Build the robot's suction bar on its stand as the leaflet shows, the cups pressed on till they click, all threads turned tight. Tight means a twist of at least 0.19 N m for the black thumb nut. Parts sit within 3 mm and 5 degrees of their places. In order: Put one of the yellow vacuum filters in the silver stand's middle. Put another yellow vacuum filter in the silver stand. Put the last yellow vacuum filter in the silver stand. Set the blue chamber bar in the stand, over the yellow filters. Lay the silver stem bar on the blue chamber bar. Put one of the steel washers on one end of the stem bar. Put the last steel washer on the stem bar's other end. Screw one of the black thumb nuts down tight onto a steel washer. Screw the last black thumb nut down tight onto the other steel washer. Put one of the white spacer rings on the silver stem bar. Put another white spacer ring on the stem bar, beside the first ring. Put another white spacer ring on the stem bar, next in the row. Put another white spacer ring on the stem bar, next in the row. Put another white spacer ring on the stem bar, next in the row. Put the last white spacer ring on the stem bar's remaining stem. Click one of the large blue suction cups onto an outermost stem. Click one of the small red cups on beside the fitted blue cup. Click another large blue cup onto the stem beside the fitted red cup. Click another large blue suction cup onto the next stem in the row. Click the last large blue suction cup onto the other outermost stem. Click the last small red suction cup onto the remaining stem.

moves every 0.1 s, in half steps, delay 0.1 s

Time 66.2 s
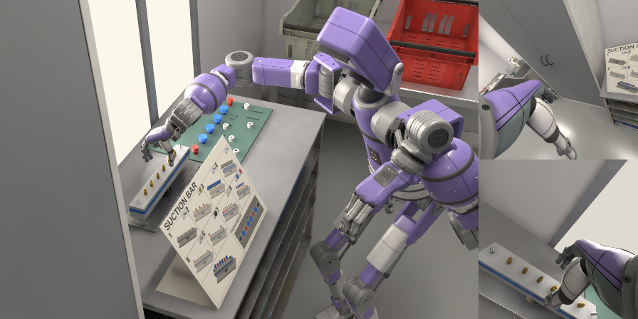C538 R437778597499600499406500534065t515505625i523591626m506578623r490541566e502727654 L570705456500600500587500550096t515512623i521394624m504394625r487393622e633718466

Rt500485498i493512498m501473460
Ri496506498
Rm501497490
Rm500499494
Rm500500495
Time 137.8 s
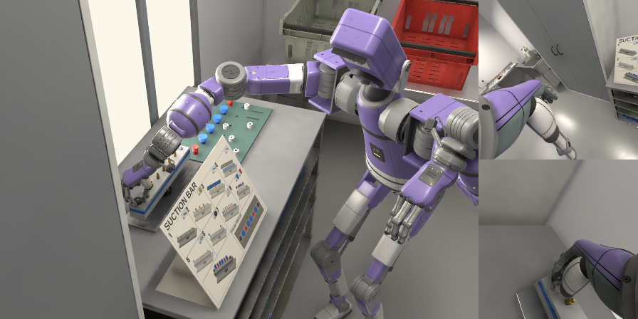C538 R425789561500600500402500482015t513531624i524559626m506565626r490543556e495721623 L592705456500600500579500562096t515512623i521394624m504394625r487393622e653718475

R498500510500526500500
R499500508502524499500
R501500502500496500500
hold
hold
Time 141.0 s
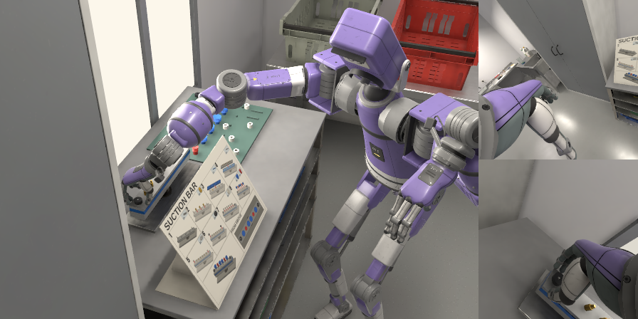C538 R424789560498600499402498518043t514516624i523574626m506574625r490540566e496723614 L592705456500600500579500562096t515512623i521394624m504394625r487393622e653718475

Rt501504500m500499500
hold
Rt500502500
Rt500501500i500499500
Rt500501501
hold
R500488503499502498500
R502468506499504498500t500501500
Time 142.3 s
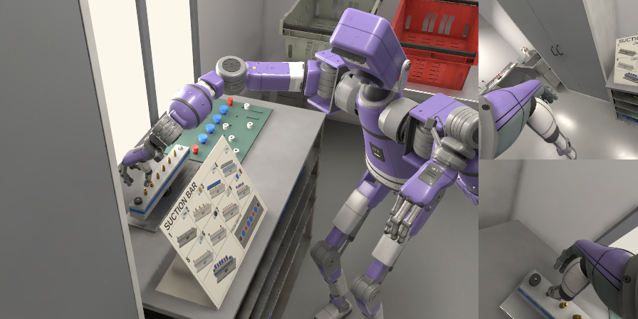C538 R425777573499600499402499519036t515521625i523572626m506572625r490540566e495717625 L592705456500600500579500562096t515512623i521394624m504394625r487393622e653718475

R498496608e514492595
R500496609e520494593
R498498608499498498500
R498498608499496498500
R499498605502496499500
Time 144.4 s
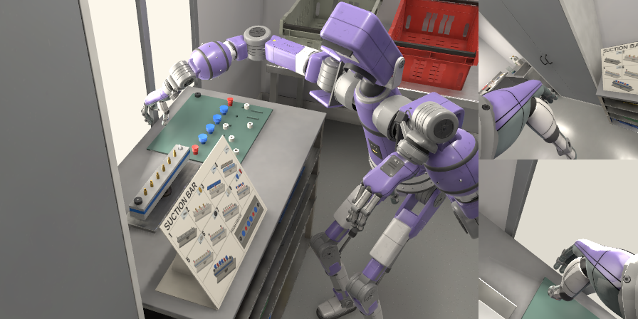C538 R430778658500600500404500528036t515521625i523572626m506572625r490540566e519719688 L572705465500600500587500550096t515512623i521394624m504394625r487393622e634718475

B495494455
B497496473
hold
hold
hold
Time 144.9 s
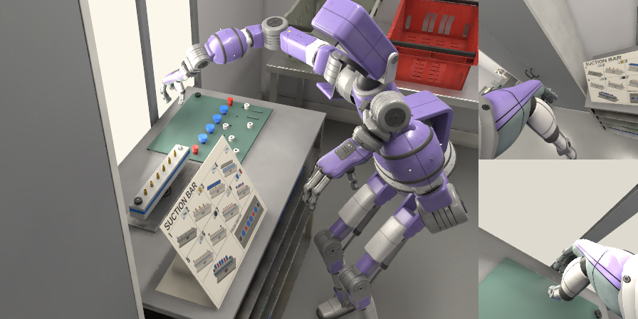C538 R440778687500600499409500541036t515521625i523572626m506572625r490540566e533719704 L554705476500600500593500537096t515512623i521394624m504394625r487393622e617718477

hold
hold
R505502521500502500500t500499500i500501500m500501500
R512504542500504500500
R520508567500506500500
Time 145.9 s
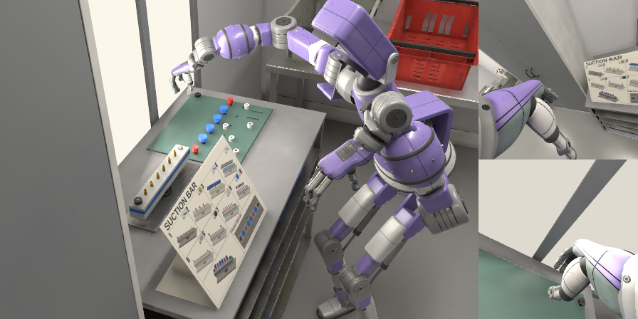C538 R447781710500600500413500548038t515521625i523573626m506573625r490540566e542722711 L554705476500600500593500537096t515512623i521394624m504394625r487393622e618718477

R530512605500512500500
R531514603500510500500
R530520602502510501500
R528532597502510501500
R521552572500508500500
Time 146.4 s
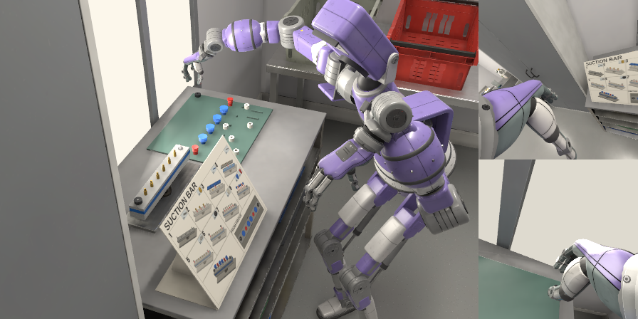C538 R455785738500600500418500557038t515521625i523573626m506573625r490540566e549723715 L554705476500600500593500537096t515512623i521394624m504394625r487393622e618718477

R515568546
R506558523
R502540508
R500522500
R500514500
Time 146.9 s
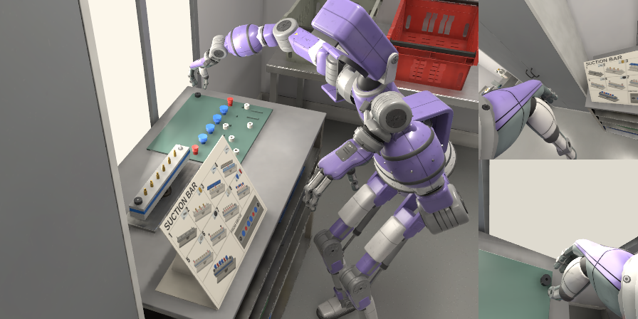C538 R458799750500600499420501560038t515521625i523573626m506573625r490540566e545725713 L554705476500600500593500537096t515512623i521394624m504394625r487393622e618718477

hold
hold
hold
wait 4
R499500497
hold
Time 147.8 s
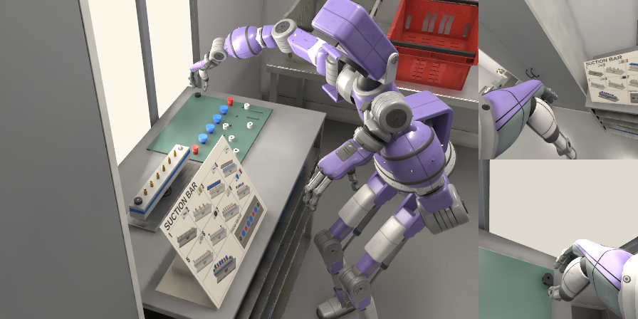C538 R458801750500600500420500560038t515521625i523573626m506573625r490540566e544725712 L554705476500600500593500537096t515512623i521394624m504394625r487393622e617718477

hold
hold
R494512498
R488522499502500501500
R488528499
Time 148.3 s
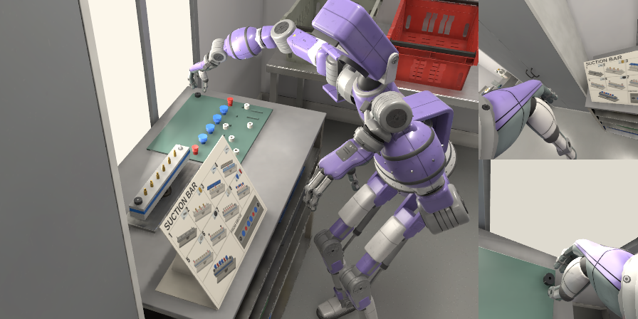C538 R458802749500600500420500560038t515521625i523573626m506573625r490540566e543726712 L554705476500600500593500537096t515512623i521394624m504394625r487393622e617718477

R493530500t500504500i500497500m500497500
R496526499t500506500i500494500m500495500
R498522499m500495500
Rt500505500i500494500m500495500
R500504500t500505500i500494500m500495500
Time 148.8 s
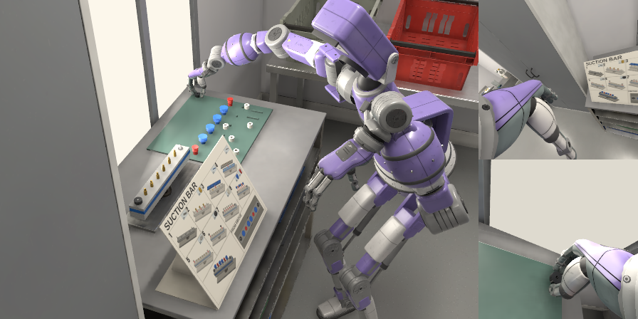C538 R456809749500600500420500560027t515526625i523568626m506568625r490540566e538729708 L554705476500600500593500537096t515512623i521394624m504394625r487393622e617718477

Rt500505500i500494500m500495500
Rt500505500i500494500m500495500
Rt500501499i500498499m500499499
Rt501508497i499495498m500497498r500500499
Rt501515495i499493497m500494497r500500497
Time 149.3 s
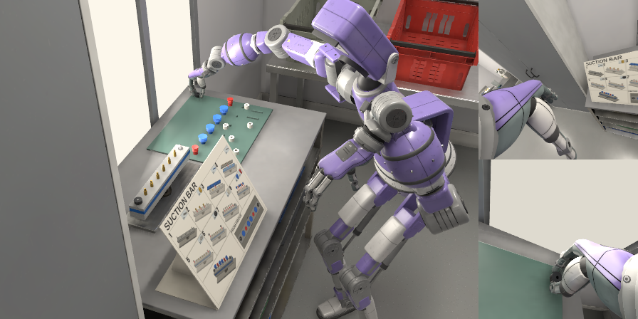C538 R456809749500600500420500560020t515528625i524563626m506564625r490540566e538729708 L554705476500600500593500537096t515512623i521394624m504394625r487393622e617718477

Rt502519494i499491497m499492497
Rt502517495r500500497
Rr500500497
R500496500
R500480500r500500497
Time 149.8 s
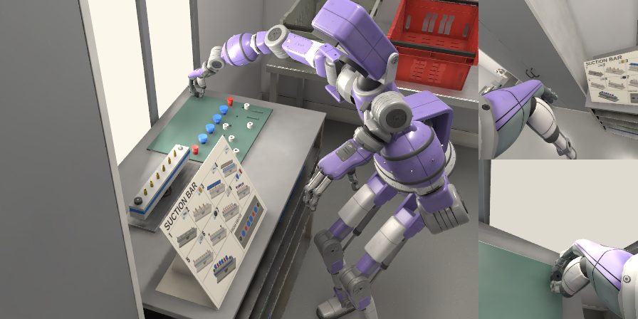C538 R456809749500600500420500560016t515531624i525562625m505563625r490540561e538729708 L554705476500600500593500537096t515512623i521394624m504394625r487393622e617718477

R500458500
R501430496500498500500t501515495i498492498r500501497
R500412486498496499500
R498410460498494499500
R496420435500492500500r500501498
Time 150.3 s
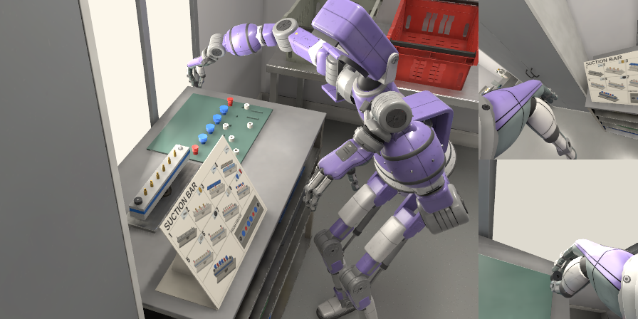C538 R456793747500600500419500558016t515532624i524562625m505564625r490541557e545725712 L554705476500600500593500537096t515512623i521394624m504394625r487393622e617718477

R496444410500492500500
R495470397500492500500
R493486389498492499500
R494494385499492497500
R494496385499492497500
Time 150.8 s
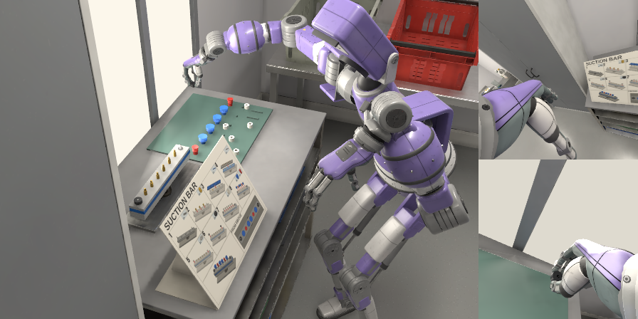C538 R455782722499600500415499552016t515532624i524561625m505564625r490542556e551722716 L554705476500600500593500537096t515512623i521394624m504394625r487393622e617718477

R494494387498492499500
R494492387498492499500
R494494385500492500500
R493494389500492500500
R494494385498492499500e455492474
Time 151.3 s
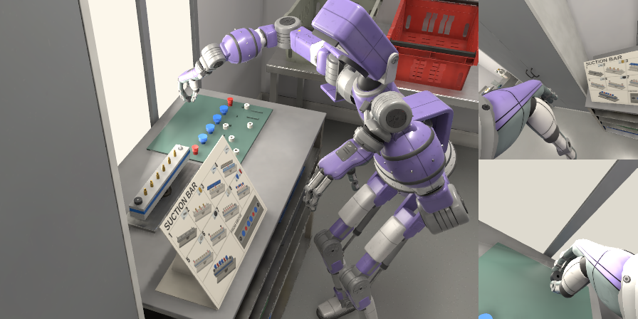C538 R453780691500600501411499546015t515532624i524561625m505564625r490542556e545722713 L554705476500600500593500537096t515512623i521394624m504394625r487393622e617718477

R494492387498492499500e451488469
R495492390500492500500
R494494387500492500500
R494494387500492500500
R494494387498492499500t500514496m501491497r500501500
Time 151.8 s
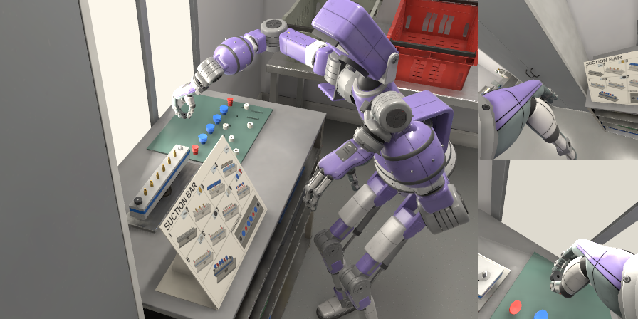C538 R452778661500600500408500540015t516532624i524560625m505564625r490542556e532721703 L554705476500600500593500538096t515512623i521394624m504394625r487393622e618718477

R496494388498492499500e447486442
R495500397500494500500
R494506409500496500500
R497518440
R498520474500498500500
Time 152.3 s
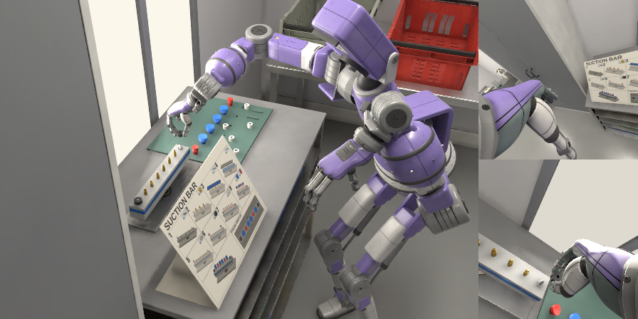C538 R451779634500600500406500535016t515531624i524560625m507564625r490543556e518719688 L554705476500600500593500538096t515512623i521394624m504394625r487393622e618718477

R499518494
R501512498
hold
hold
hold
hold
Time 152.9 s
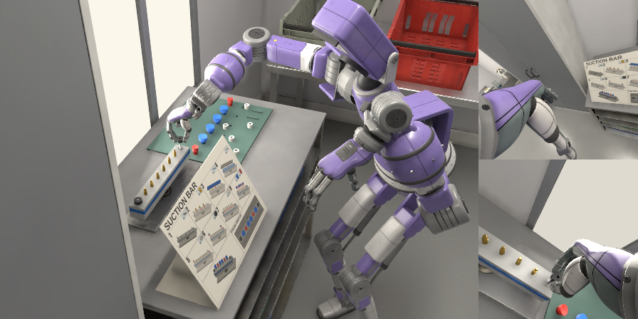C538 R451782632500600500406500534016t514531624i524561625m507564625r490543556e516721685 L554705476500600500593500537096t515512623i521394624m504394625r487393622e618718477

hold
Rt503516495
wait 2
R497508498
R497516498
R498520496
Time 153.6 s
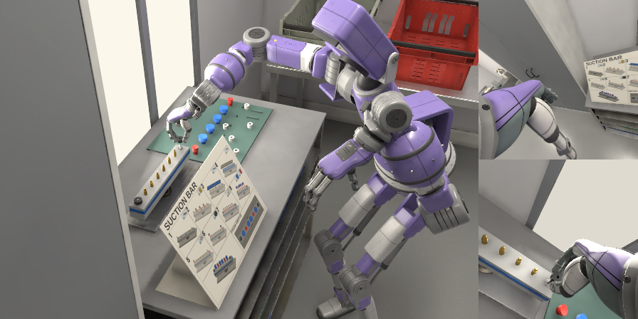C538 R450783632500600500406500534016t515531624i524561625m506563625r490543556e516721685 L554705476500600500593500537096t515512623i521394624m504394625r487393622e618718477

R499518497
R500516500
R500516500
hold
hold
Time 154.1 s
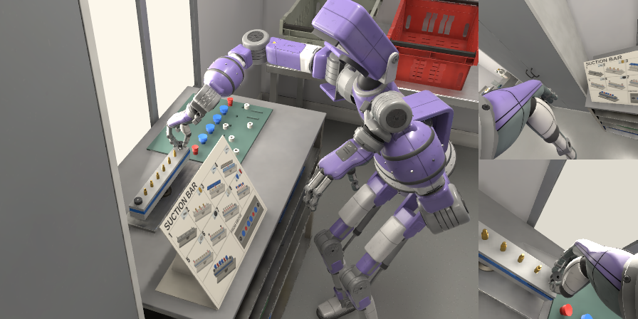C538 R450787632500600500406500534016t515531624i524561625m506563625r490543556e516723684 L554705476500600500593500537096t515512623i521394624m504394625r487393622e618718477

hold
R496502499t501508498i499496499m500496498
R490500500t499500500i500499500m500499500
R481498499t500499500i500502500m500501500
R475496498i500503500m500503500
R473496496t502503499i500504500m500504500
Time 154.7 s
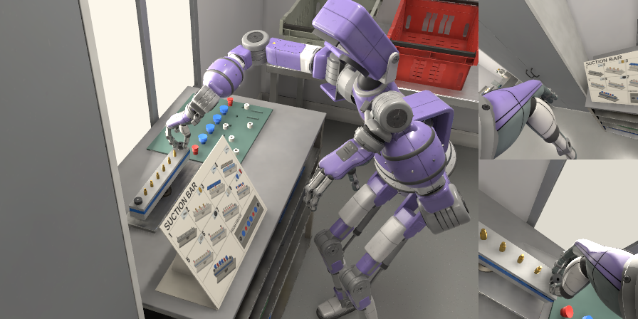C538 R449788632500600500406500534022t513524625i524560625m506563625r490543556e515723684 L554705476500600500593500537096t515512623i521394624m504394625r487393622e618718477

R471498500t502505499i500504500m500504500
R471498507t502506498i500506500m500504500r500499504
R474498514t500509498r500499505
R481500524t497509498r500499505e501494503
R490500532t495508498r500499505
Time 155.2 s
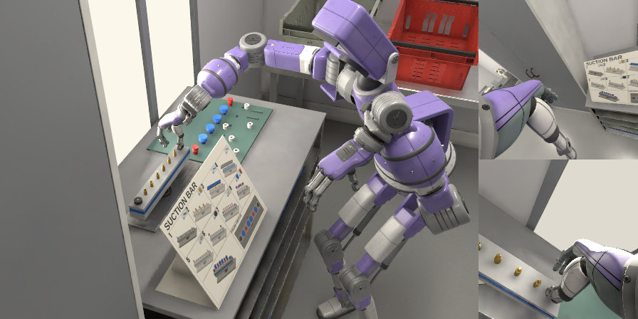C538 R442787631500600500406500534033t519520625i524568625m506569625r490542559e514723680 L554705476500600500593500538096t515512623i521394624m504394625r487393622e618718477

R505500535t493506499r500499505
R520500528t492501500r500499504
R525502512t493497501
R526500498t497495501
R522502489500500500500t499493502
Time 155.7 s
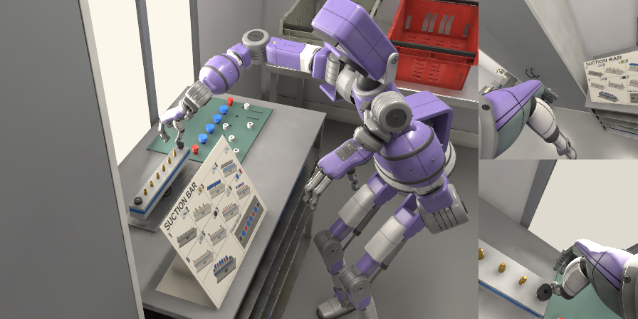C538 R444787638500600500406500534022t513531622i524569625m506569625r490541566e516722685 L554705476500600500593500537096t515512623i521394624m504394625r487393622e617718477

R517500485t501494502
R512500479t503493502
R502500475t505494501
R494500474t507495501
R486500478t509498500
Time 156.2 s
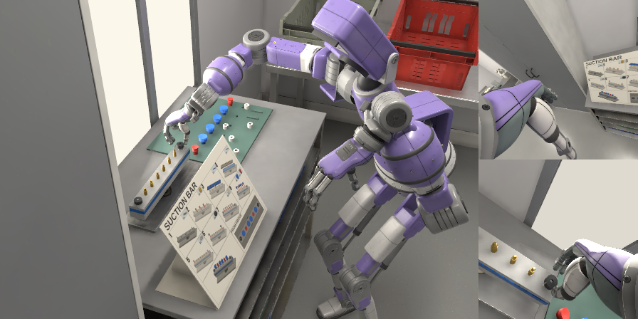C538 R448787634500600500406500534031t508523624i524569625m506569625r490541566e516723685 L554705476500600500593500537096t515512623i521394624m504394625r487393622e617718477

R479500488t508502500
R478500497t506506500
R477500506t503507500
R477500513t500508499
R481500521t498509499
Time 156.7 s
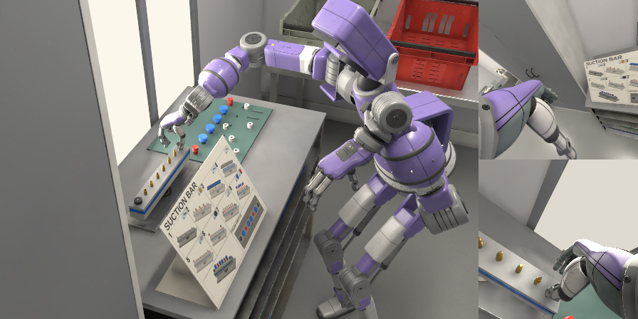C538 R444787631500600500406500534036t519517625i524569625m506569625r490541566e514723681 L554705476500600500593500538096t515512623i521394624m504394625r487393622e617718477

R491500528t496509498e507492512
R505500532t494507499
R518502527t491503499
R525504512t492498500
R527502499t494494501
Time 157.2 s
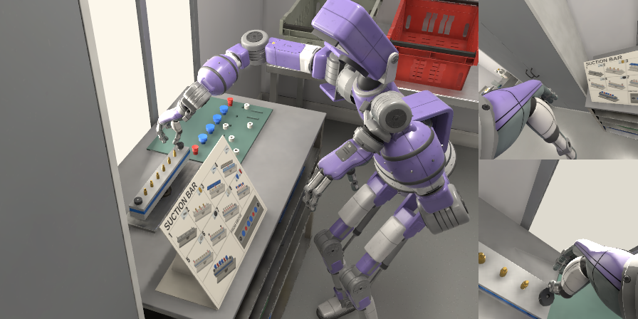C538 R442787637500600500406500534022t518532623i524569625m506569625r490541566e516722684 L554705476500600500593500537096t515512623i521394624m504394625r487393622e618718477

R524502490t496491502
R520502485t499489502
R513502477t502488502
R505502475t504489502
R495500475t506493502
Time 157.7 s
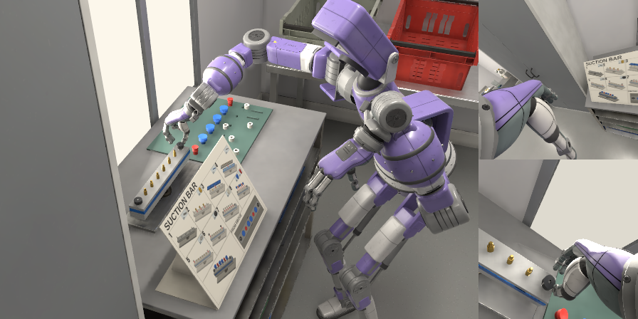C538 R448787636500600500406500534028t508526623i524569625m506569625r490541566e517723686 L554705476500600500593500537096t515512623i521394624m504394625r487393622e618718477

R486500481t508498501
R481500489
R478500497t505504500
R476500503t502507500
R476500510t500509499
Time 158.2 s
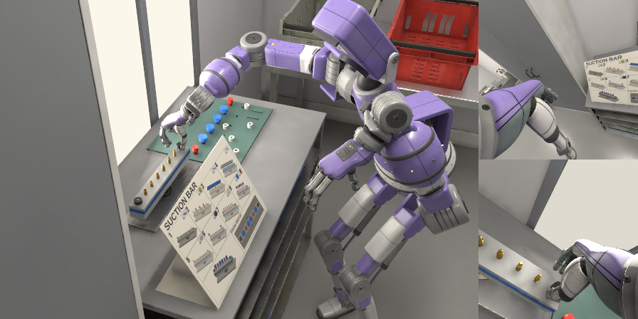C538 R445787631500600500406500534038t517516625i524569625m506569625r490541566e514723681 L554705476500600500593500538096t515512623i521394624m504394625r487393622e618718477

R481500521t498511499
R491500530t496511498
R506500533t493509498
R520502528t491504499
R525502512t492498500e511492520
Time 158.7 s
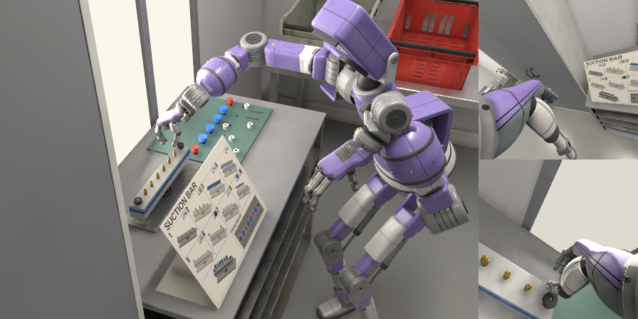C538 R441787636500600500406500535024t521530623i524569625m506569625r490541566e515723683 L554705476500600500593500537096t515512623i521394624m504394625r487393622e618718477

R527502499t494494501
R522500489t497493501
R519502486t499490502
R513502487t502489503
Rt504490502
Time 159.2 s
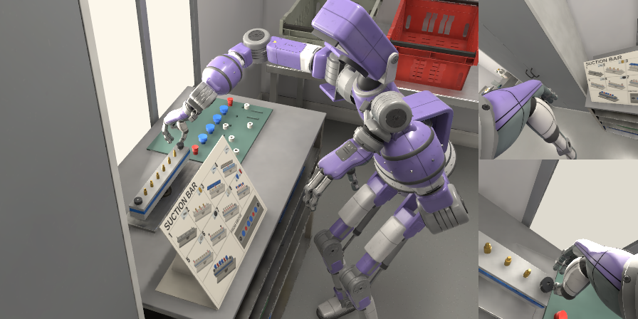C538 R447787636500600500406500534024t510530623i524569625m506569625r490541566e517722686 L554705476500600500593500537096t515512623i521394624m504394625r487393622e617718477

Rt506494502
Rt506497501
Rt505500500
Rt504502500
R499500494t503503499
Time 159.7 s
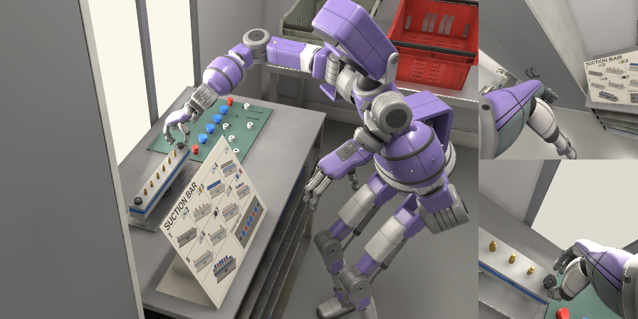C538 R448788636500600500406500534035t514519625i524569625m506569625r490541566e517722686 L554705476500600500593500537096t515512623i521394624m504394625r487393622e618718477

R500500486t503504499
R496500481t503505499
R489500480t504506499
R481500485t504507499
R477498491t504508499
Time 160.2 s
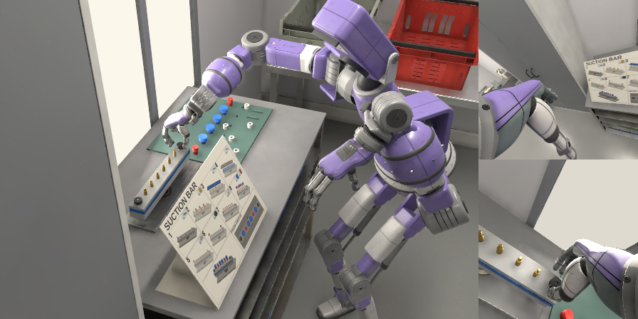C538 R447788632500600500406500534035t515519625i524569625m506569625r490541566e515723683 L554705476500600500593500537096t515512623i521394624m504394625r487393622e618718477

R474500502t502509499
R474500509t500510499
R479502520t498509499
R488502528t496507499
R500502532t495503500
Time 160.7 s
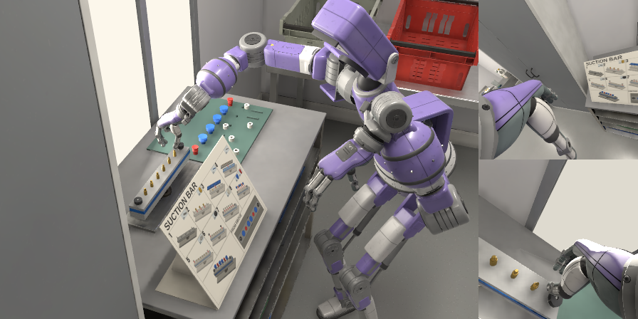C538 R441788633500600500406500534025t520529624i524569625m506569625r490541566e514723680 L554705476500600500593500537096t515512623i521394624m504394625r487393622e618718477

R514500526t494499500
R521500515t496497500
R525502502t496494501
R523502494t499493501
R521502487t500490502
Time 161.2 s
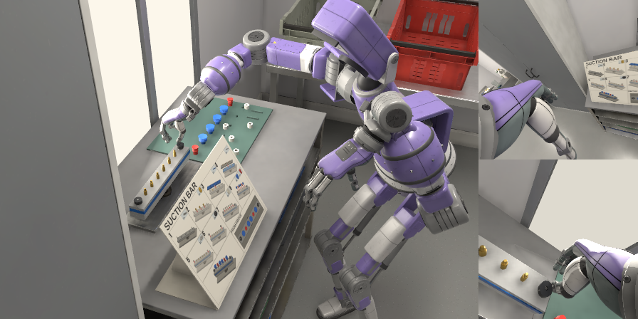C538 R445787638500600500406500534021t512533622i524569625m506569625r490541566e517723686 L554705476500600500593500537096t515512623i521394624m504394625r487393622e617718477

R516502480t502488502e494494491
R508500474t504488502
R499500473t506492502
R490500476t508496501
R483500486t506501500
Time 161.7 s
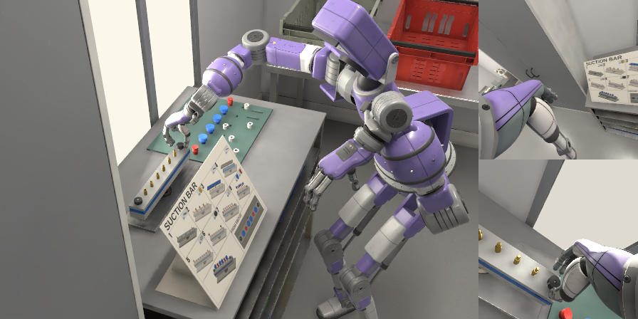C538 R448788633500600500406500534036t514518625i524569625m506569625r490541566e516723684 L554705476500600500593500538096t515512623i521394624m504394625r487393622e618718477

R480500494t504503500
R477500501t501505499
R476500508t499506499
R480500518t498508499
R486500527t497509499
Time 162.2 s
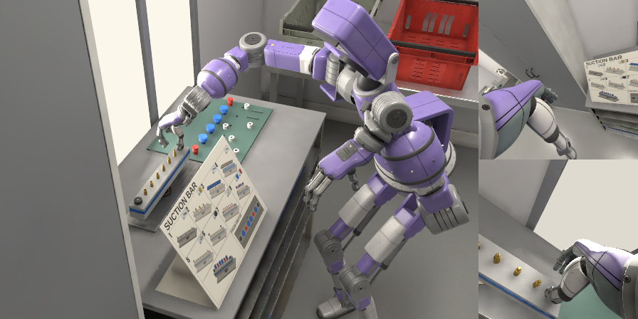C538 R442788632500600500406500534036t520518625i524569625m506569625r490541566e514723680 L554705476500600500593500538096t515512623i521394624m504394625r487393622e618718477

R497500532t494509499
R513502531t491506499
R525502520t490501500
R529502507t492496500
R526504494t494493501
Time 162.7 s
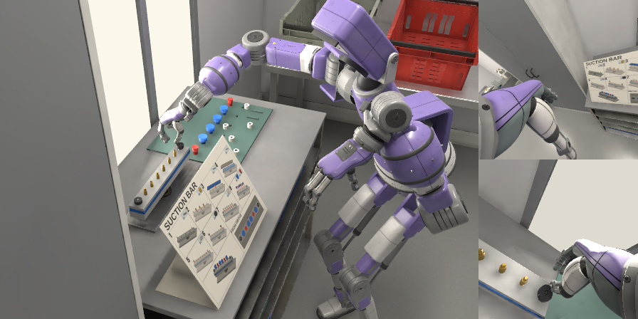C538 R444787638500600500406500535021t515533623i524569625m506569625r490541566e516723685 L554705476500600500593500537096t515512623i521394624m504394625r487393622e617718477

R522502486t497490502
R517502482t500489502
R509502477t503489502e492494487
R501502474t506492501
R492500476t508495501
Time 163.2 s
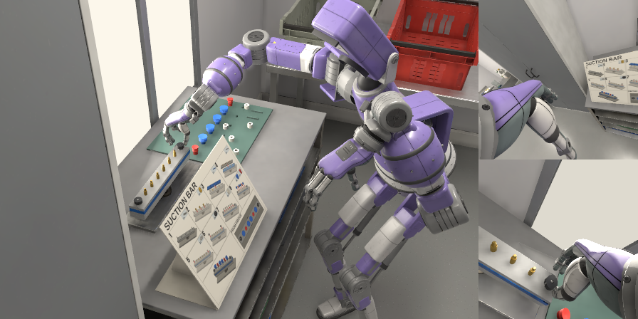C538 R448788634500600500406500534032t507521624i524569625m506569625r490541566e516723685 L554705476500600500593500537096t515512623i521394624m504394625r487393622e617718477

R485498483t509500501
R480498491t508504500
R477500501t504506500
R476500508t502508499
R479502517t500510499
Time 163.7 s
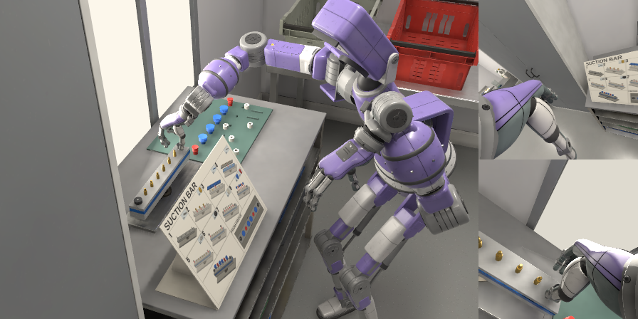C538 R443788631500600500406500534038t519516625i524569625m506569625r490541566e514723681 L554705476500600500593500538096t515512623i521394624m504394625r487393622e617718477

R486502527t497511499
R499502530t495510499
R513502531t492506499
R524502519t491501500
R529502507t492496500
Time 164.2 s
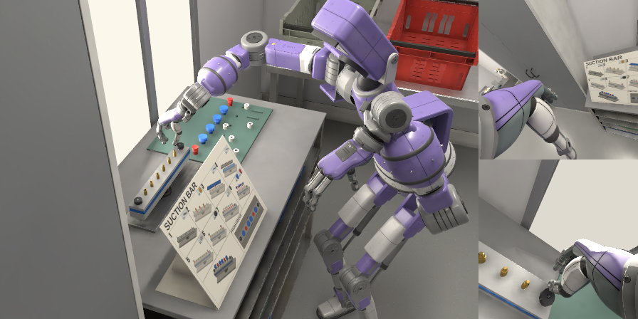C538 R442788637500600500406500535022t518532623i524569625m506569625r490541566e515723683 L554705476500600500593500537096t515512623i521394624m504394625r487393622e617718477

R528502495t495493501
R521502487t498491501
R515502486t501489502
Rt503489502
R503502495t505491502
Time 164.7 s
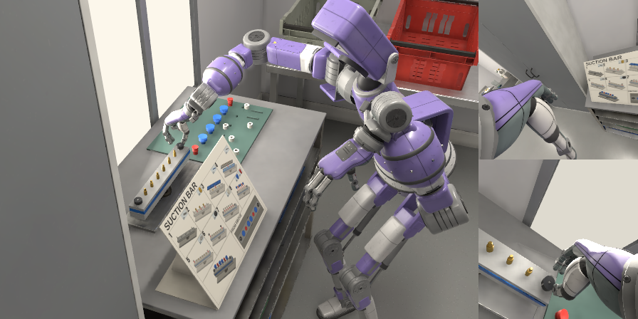C538 R448788636500600500406500534028t509526623i524569625m506569625r490541566e517723686 L554705476500600500593500537096t515512623i521394624m504394625r487393622e617718477

Rt507494501
Rt507497501
R504502491t505499500i500502500m500501500
R512504479t504501500
R514504476500478500500t502502500e502492504
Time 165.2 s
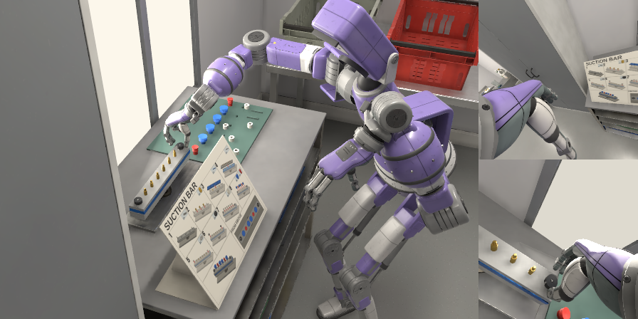C538 R448788634500600500406500534037t516518625i524570625m506570625r490541566e517723686 L554705476500600500593500538096t515512623i521394624m504394625r487393622e617718477

R509502487500438500500t499504499
R503500499500430500500t498507499i500496500m500496500
R502500504500462500500
Rt499504500i500496500m500496500
Rt499503500i500496500m500495500
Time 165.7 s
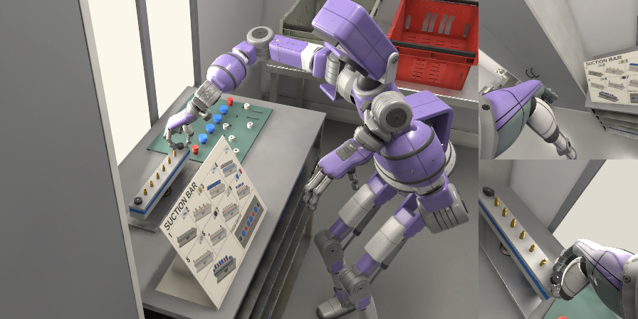C538 R450789632500600501400500497027t516525624i524567625m506567625r490541566e520723691 L554705476500600500593500537096t515512623i521394624m504394625r487393622e617718477

Rt499503500i500496500
R499500502t500504500i500496500m500498500
Rt500504500i500495500m500501500
Rt500499500i499500500m500499500
Rt501509498i499496499m500494498r500500499
Rt502517495i498493497m499491497r500500497
Rt502518494i499492497
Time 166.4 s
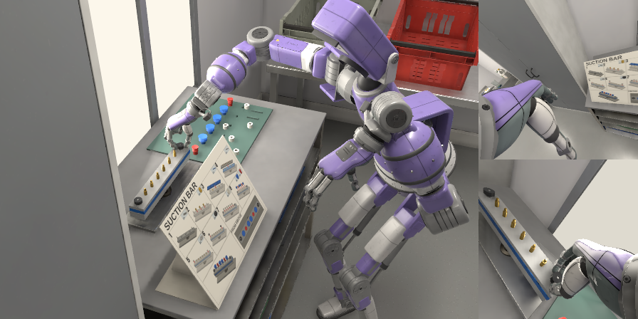C538 R450789632500600500400500497020t515528624i524563625m507563625r490541566e520723691 L554705476500600500593500537096t515512623i521394624m504394625r487393622e617718477

Rt502518494i499491497m499491496r500500497
Rt501518495m500491497r500500497
hold
Rt501519494r500500497
R500500500500512500500i498491497m500491496
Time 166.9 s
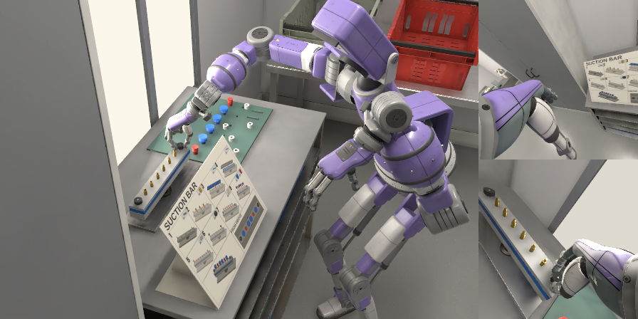C538 R450789632500600500400500497017t515530624i524561625m506562625r490541561e520723691 L554705476500600500593500537096t515512623i521394624m504394625r487393622e617718477

R500500500500536500500t502520493m500490496r500501497
R500500500500554500500t502521493
R500500500500560500500r500501498e475498461
R500500500500560500500t502522492i497490496m499489495r500501499
R500500500500558500500t502523492i497489497r500501499
